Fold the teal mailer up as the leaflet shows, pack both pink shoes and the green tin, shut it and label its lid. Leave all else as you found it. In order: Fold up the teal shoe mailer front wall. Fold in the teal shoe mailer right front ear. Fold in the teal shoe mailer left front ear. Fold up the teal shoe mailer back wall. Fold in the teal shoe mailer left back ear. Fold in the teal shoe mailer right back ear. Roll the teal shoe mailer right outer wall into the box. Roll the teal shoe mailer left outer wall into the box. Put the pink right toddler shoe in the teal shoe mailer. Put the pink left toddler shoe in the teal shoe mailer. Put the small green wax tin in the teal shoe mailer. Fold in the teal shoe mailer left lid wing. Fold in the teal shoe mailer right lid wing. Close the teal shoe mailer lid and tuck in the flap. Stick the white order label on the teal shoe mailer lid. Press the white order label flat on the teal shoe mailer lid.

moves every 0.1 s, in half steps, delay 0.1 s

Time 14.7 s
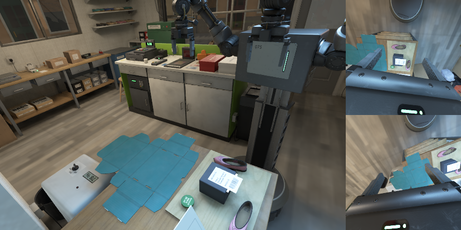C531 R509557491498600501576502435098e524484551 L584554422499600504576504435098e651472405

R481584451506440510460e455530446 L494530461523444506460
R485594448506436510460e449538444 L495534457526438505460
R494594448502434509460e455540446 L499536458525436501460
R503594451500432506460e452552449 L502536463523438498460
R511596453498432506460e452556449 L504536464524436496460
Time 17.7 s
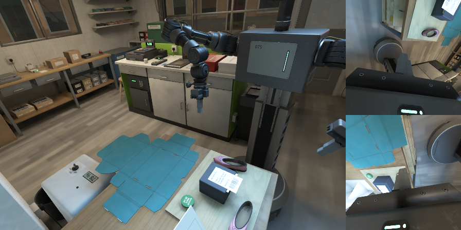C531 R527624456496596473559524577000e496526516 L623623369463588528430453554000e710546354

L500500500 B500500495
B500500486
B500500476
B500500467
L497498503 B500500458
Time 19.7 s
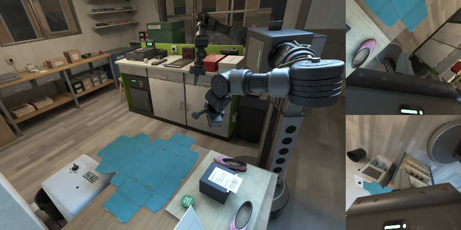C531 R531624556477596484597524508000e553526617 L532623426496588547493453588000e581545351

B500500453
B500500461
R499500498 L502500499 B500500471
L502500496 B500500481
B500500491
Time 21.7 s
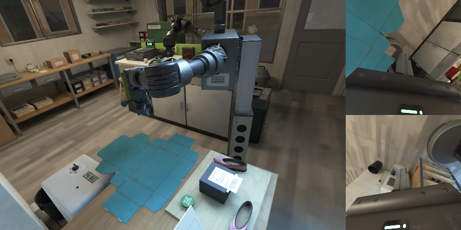C531 R469624589475596488597524492000e504526647 L450623461504588547507453588000e485546381

L504498499 B534500500
B524500500
B512500500
B503500502
B499500508
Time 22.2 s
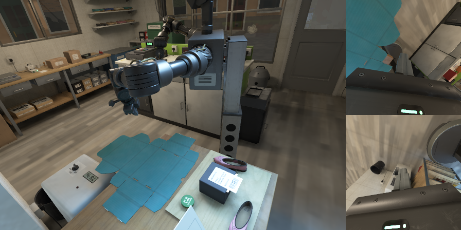C531 R458624591475596488597524493000e492526650 L439624463504588547506453588000e474546383

B499500518
B500500528
R495502497 L497502497 B500500536
B500500544
B500500552
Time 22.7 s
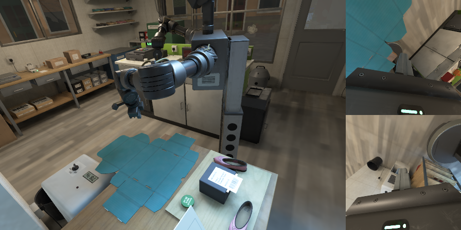C531 R451624580477596485597524503000e479526641 L447623450499588547497453588000e490546374

B500500559
R502498499 B500500565
B500500569
L499500498 B500500574
B500500577
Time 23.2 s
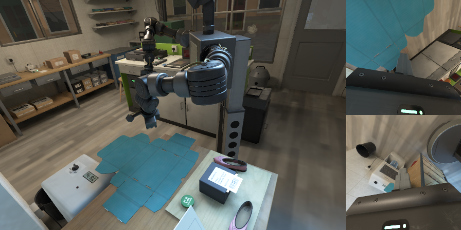C531 R441624554480596481594524525000e457526623 L465623427488588545477453585000e520546364

B500500580
B500500581
L502500500 B500500581
R500500500 B500500580
B500500578
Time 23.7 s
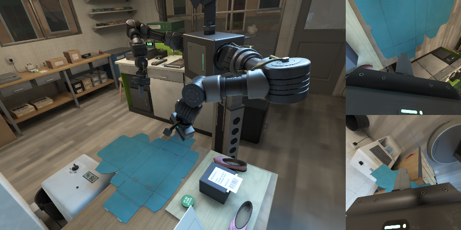C531 R437624513488596475580524554000e427526580 L502623401474588539450453573000e579546360

B500500575
B500500571
B500500565
B500500560
L498500502 B500500552
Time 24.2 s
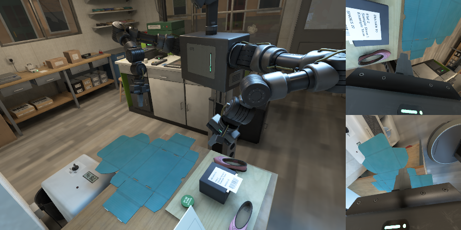C531 R443624481495596473564524573000e416526543 L535623390464588531433453558000e620546370

B500500545
B500500537
R499500504 B500500529
L497498501 B500500520
B500500511
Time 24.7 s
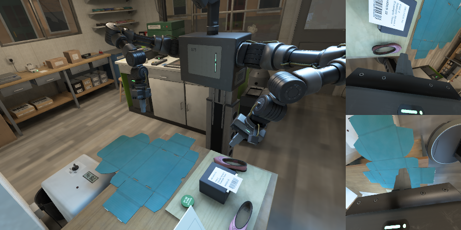C531 R449624466498596473553524581000e414526524 L552623388461588526426453548000e639546379

R497500501
L497500501
hold
hold
hold
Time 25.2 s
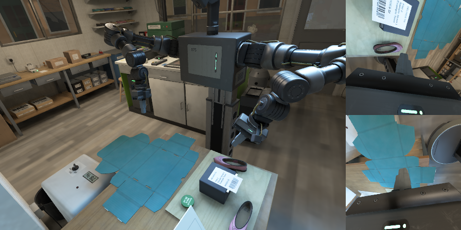C531 R449624466498596472553524581000e414526524 L552623388461588526426453548000e639546380

E502501
E519506
E549514
E582524
E605531
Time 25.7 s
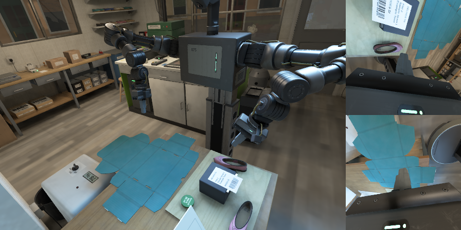C531 R449624466498596472553524581000e414526524 L552623388461588526426453548000e639546380

E610533
E596529
E564519
hold
hold
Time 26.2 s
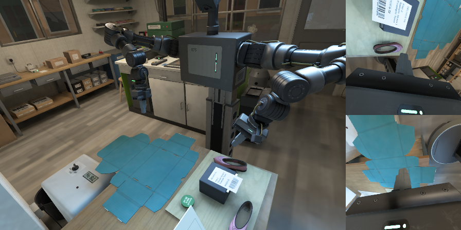C531 R449624466498596472553524581000e414526524 L552623388461588526426453548000e639546380

hold
hold
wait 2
R496504483 L496514508498500497500
R492510462499500503500 L489532519497502495500
R487518437501500504500 L482552534496504493500
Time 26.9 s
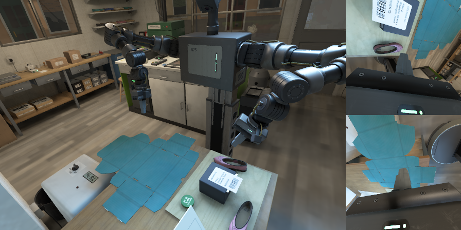C531 R448624464498596472553524581000e414527521 L552625389462589525425455549000e636546378

R484526417501498504500 L478564546493504493500
R488530405 L475568557493504493500
R492534405501500502500e532526421 L474566565495504496500
R498536406 L475562574
R505538406500500500500 L476554580501502502500e436536482
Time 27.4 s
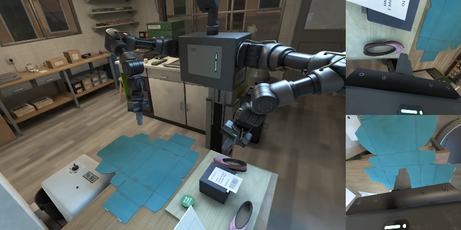C531 R445632440496596474552525582000e421534501 L545642404468592522425461554000e618552371

R513544407502502499500 L477546585502500503500e434540486
R521550412502502496500 L476542588503500505500e437548489
R529554421503502493500 L481536587506498508500e447552496
R533552430503502493500 L483528583507498507500e454554499
R527540451503502493500 L487520564506496506500e468546499
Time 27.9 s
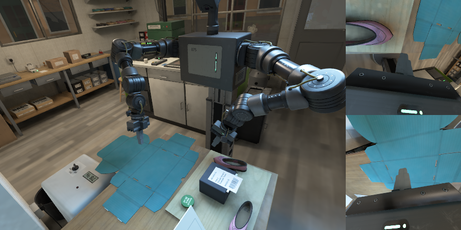C531 R450645417499597477554520582000e434547482 L539654427464590524426457552000e602565369

R521528470501502494500 L491512544504498507500e480534506
R510514486501502497500 L495506522502498503500e493514500
Le500506500
L501500502
R501500502
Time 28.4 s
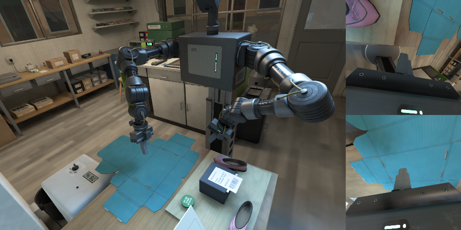C531 R454650411502598478555517582000e438551478 L537657435461588526427453549000e599570370

hold
R500500500
R499508498
R499522496
R501538490
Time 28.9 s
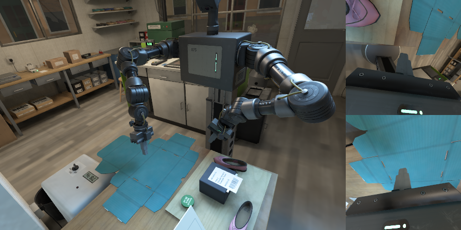C531 R454652411502598478555517582000e438553478 L537657435461588526427453549000e599570370

R502552484
R503556486
R501550487
R501540490
R499528496
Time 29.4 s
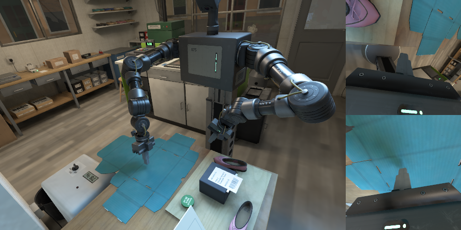C531 R454666407502598478555517582000e443564474 L537657435461588526427453549000e599570370

R500520500
R500516500
R506512508
R511504524499500498500
R518504541e471490521
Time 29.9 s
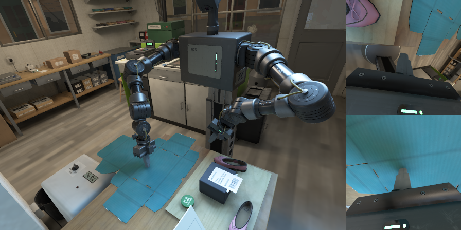C531 R455669408502597478555518581000e444567474 L537657435461588526427453549000e599570370

R525506556499500496500e466488525
R528506565501498494500
R530506567501498494500
R528504565500498493500
R528504568499500491500
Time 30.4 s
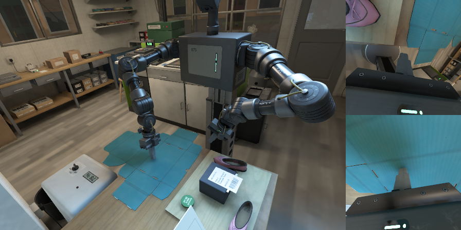C531 R462669424506597476555517582000e433564483 L537657435461588526427453549000e599570370

R528504568500498488500
R530506567498498487500
R530506567497498485500e465510545 L500504507
R529506569497498485500 L503514519
R525504560498498487500 L505522530
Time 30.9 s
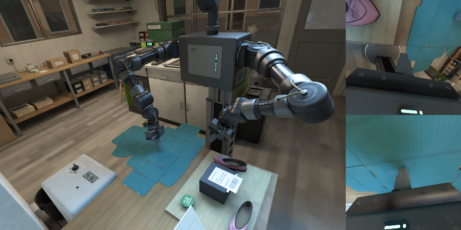C531 R469669440517595473556513582000e423566495 L538658437461588526427453549000e598572370

R521504551500498488500 L506524532
R515504533 L505516523
L502508511
hold
R502504503501500497500
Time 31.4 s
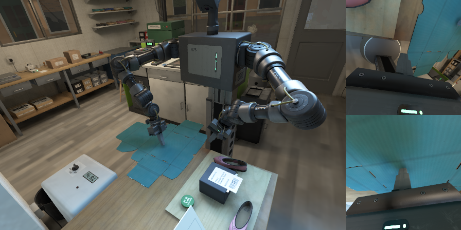C531 R472669447522594472556511582000e419567500 L539662441461588526427453549000e596577371

hold
hold
R501508502 L493512504
R501510502 L487526506
L481538508
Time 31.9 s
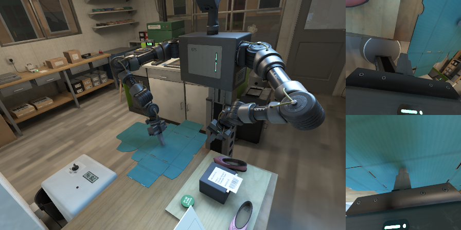C531 R472669447523593472556511582000e419568501 L538664442461588526427453549000e596578371

L477542508500502500500
L478540510
L482532509
L487526509
L488518508e483514507
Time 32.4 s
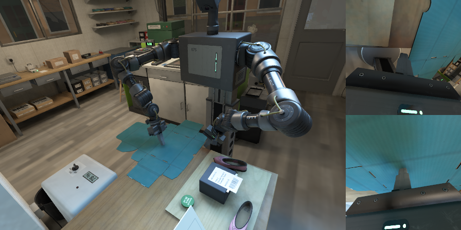C531 R472669447523593472556511582000e419568501 L532674445461588526427453550000e590588374

L490498507e478496500
L489474505
L484454508
L474444515
L464444521
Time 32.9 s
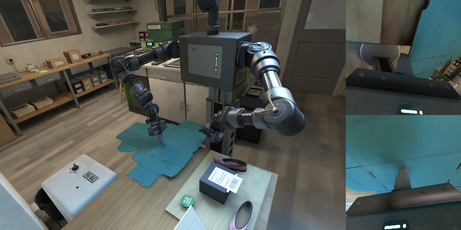C531 R472668448522594472556511582000e419567501 L530667447462589526427454550000e582583374

L452450525
L444460527
L442470529
L443486533e411476528
L444498535e418488532
